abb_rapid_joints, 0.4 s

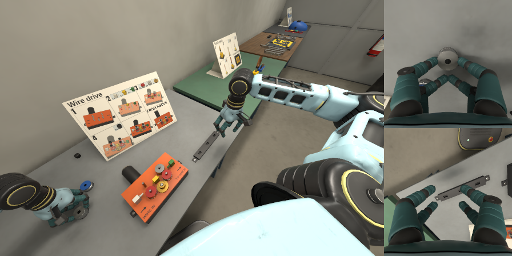R joints 106 88 -105 125 91 -91 -52, 372 -349 151, 0 0 -100, 1 100 0, 44, tips 18 -30 131, 19 30 131, -19 30 131, -19 -29 131. L joints 99 67 -122 115 83 -67 -18, 407 290 26, 0 0 -100, -41 91 0, 32, tips 19 24 130, 19 -24 131, -19 -7 126, -19 7 126. Torso joints 755. Base. Camera 122 -38 573, 58 -32 -75, -48 -88 0
T_ROB_R: MoveAbsJ [106.4,87.6,-104.9,124.7,91.3,-90.7,-52.4], vmax, fine, tool0;
T_ROB_R: g_MoveTo 44.1;
T_ROB_R: Set_thumb [18.4,-30.1,130.9];
T_ROB_R: Set_index [18.6,30.2,130.9];
T_ROB_R: Set_middle [-18.6,30.0,131.1];
T_ROB_R: Set_ring [-18.6,-29.4,130.6];
T_ROB_L: MoveAbsJ [99.1,67.4,-122.0,115.1,82.9,-66.9,-17.7], vmax, fine, tool0;
T_ROB_L: g_MoveTo 32.0;
T_ROB_L: Set_thumb [18.6,23.7,130.0];
T_ROB_L: Set_index [18.6,-24.5,130.6];
T_ROB_L: Set_middle [-18.6,-6.6,125.6];
T_ROB_L: Set_ring [-18.6,7.3,125.9];
Set_torso [754.8];
Set_base [0.0,0.0,0.0];

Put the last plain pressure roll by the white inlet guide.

T_ROB_R: MoveAbsJ [106.7,87.7,-104.6,124.7,91.6,-91.2,-52.5], vmax, fine, tool0;
T_ROB_R: g_MoveTo 43.6;
T_ROB_R: Set_thumb [18.4,-29.9,130.8];
T_ROB_R: Set_index [18.6,30.6,130.9];
T_ROB_R: Set_middle [-18.6,30.1,131.2];
T_ROB_R: Set_ring [-18.6,-29.2,130.5];
T_ROB_L: MoveAbsJ [108.1,67.7,-121.2,120.1,88.7,-74.0,-15.1], vmax, fine, tool0;
T_ROB_L: g_MoveTo 17.2;
T_ROB_L: Set_thumb [18.6,10.3,126.3];
T_ROB_L: Set_index [18.6,-3.5,123.6];
T_ROB_L: Set_middle [-18.6,-4.7,124.9];
T_ROB_L: Set_ring [-18.6,5.4,125.3];
Set_torso [752.2];
Set_base [-0.1,0.1,0.0];
